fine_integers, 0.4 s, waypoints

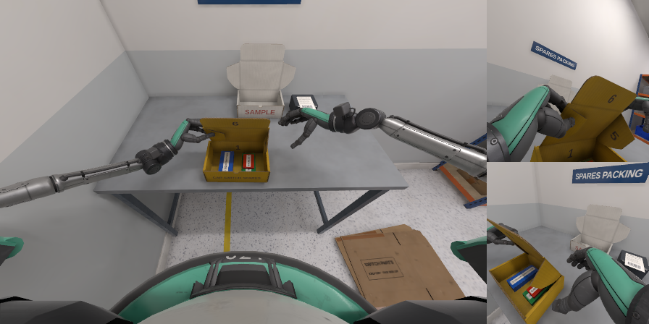R 495 -152 1038, -2 60 -80, 94 29 19, 83, tips 15 -2 124, 21 96 125, 4 95 125, -12 96 122, -28 96 106. L 512 111 1030, 23 -93 -28, -82 -3 -57, 0, tips 15 -38 123, 20 -53 125, 7 -52 123, -13 -51 120, -27 -51 109. Base. Head 0 52. Camera 86 0 1417, 60 0 -80, 0 -100 0
49502,-15208,103767,-15148,-21908,-7119,8299,1513,-228,12413,2078,9605,12550,430,9537,12550,-1240,9632,12162,-2755,9644,10639,51232,11109,102961,12368,-18622,15690,30,1481,-3757,12339,1996,-5328,12515,715,-5246,12315,-1253,-5118,12016,-2707,-5052,10919,0,0,0,-6,8990

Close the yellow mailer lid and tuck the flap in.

48002,-15207,106267,-17303,-22308,-3611,8266,1523,-195,12406,2074,9552,12539,436,9532,12547,-1234,9606,12149,-2753,9663,10637,51280,11049,102725,12455,-18609,15649,0,1678,-7347,10443,1903,-2881,11175,495,-4226,11753,-1167,-4546,11779,-2819,-5076,10895,18,-32,0,-24,8988
